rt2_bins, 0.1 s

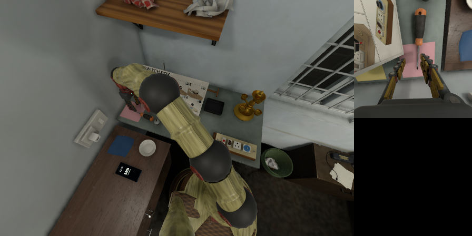R 438 615 72, 0 0 -100, -99 13 0, 47. Base. Camera 36 217 854, 44 11 -89, 26 -97 1

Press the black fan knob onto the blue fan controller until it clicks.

0 140 134 127 128 128 117 165 128 128 128
